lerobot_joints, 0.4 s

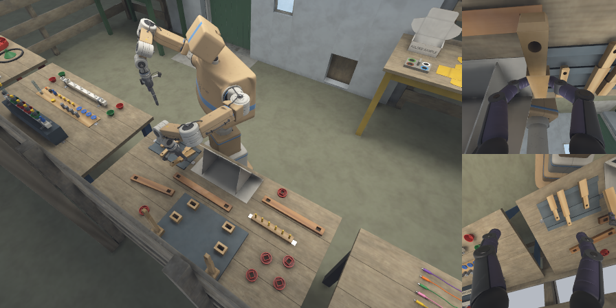R joints 127 24 -103 106 -84 32 80, 360 -195 1190, 0 0 -100, 0 100 0, 126, tips 0 -74 146, 0 74 147. L joints 91 16 -109 85 -70 18 -85, 357 144 964, -24 -11 -96, 43 -90 0, 27, tips 0 22 145, 0 -22 146. Torso joints 617. Base. Camera 507 1140 2200, -27 -55 -79, -88 48 -4
{"right_j1.pos": 126.7, "right_j2.pos": 24.3, "right_j3.pos": -103.1, "right_j4.pos": 106.0, "right_j5.pos": -83.6, "right_j6.pos": 32.3, "right_j7.pos": 79.7, "right_grip.pos": 100, "right_thumb_x.pos": 0.0, "right_thumb_y.pos": -74.4, "right_thumb_z.pos": 146.1, "right_index_x.pos": 0.0, "right_index_y.pos": 73.6, "right_index_z.pos": 146.7, "left_j1.pos": 91.1, "left_j2.pos": 16.1, "left_j3.pos": -109.3, "left_j4.pos": 84.6, "left_j5.pos": -69.8, "left_j6.pos": 17.7, "left_j7.pos": -85.5, "left_grip.pos": 21, "left_thumb_x.pos": 0.0, "left_thumb_y.pos": 21.6, "left_thumb_z.pos": 145.0, "left_index_x.pos": 0.0, "left_index_y.pos": -21.8, "left_index_z.pos": 145.9, "t1.pos": 617.4, "forward.pos": 0.0, "left.pos": 0.0, "turn_left.pos": 0.0}

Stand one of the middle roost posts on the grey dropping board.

{"right_j1.pos": 126.8, "right_j2.pos": 24.3, "right_j3.pos": -103.0, "right_j4.pos": 105.9, "right_j5.pos": -83.6, "right_j6.pos": 32.4, "right_j7.pos": 79.7, "right_grip.pos": 100, "right_thumb_x.pos": 0.0, "right_thumb_y.pos": -74.4, "right_thumb_z.pos": 146.1, "right_index_x.pos": 0.0, "right_index_y.pos": 73.6, "right_index_z.pos": 146.8, "left_j1.pos": 103.8, "left_j2.pos": 20.8, "left_j3.pos": -114.6, "left_j4.pos": 94.9, "left_j5.pos": -69.6, "left_j6.pos": 8.6, "left_j7.pos": -82.1, "left_grip.pos": 10, "left_thumb_x.pos": 0.0, "left_thumb_y.pos": -10.2, "left_thumb_z.pos": 128.5, "left_index_x.pos": 0.0, "left_index_y.pos": 24.7, "left_index_z.pos": 117.4, "t1.pos": 617.1, "forward.pos": 0.2, "left.pos": -0.1, "turn_left.pos": 0.0}
